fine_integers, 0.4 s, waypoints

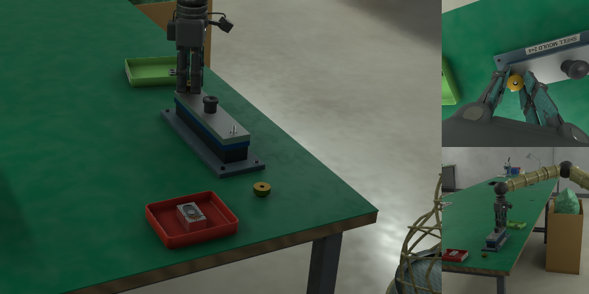R 815 -109 92, 0 0 -100, 30 95 0, 28. Base. Camera 1086 1313 716, -21 -86 -47, -98 21 4
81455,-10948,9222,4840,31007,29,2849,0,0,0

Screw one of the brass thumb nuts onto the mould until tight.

81475,-10971,9182,17267,26205,5,0,8,0,-1
